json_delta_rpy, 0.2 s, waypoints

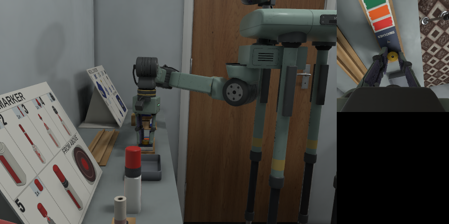R 579 164 56, 0 0 -100, -97 24 0, 26. Base. Camera 490 1203 359, 1 -98 -20, -100 -2 3

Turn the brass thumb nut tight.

{"arm": {"position": {"x": 0.6, "y": -0.1, "z": -0.1}, "rotation": {"roll": 0.0, "pitch": 0.0, "yaw": -9.0}, "grip": 0.12}, "base": {"forward": -0.5, "left": -0.4, "turn_left": 0.0}}
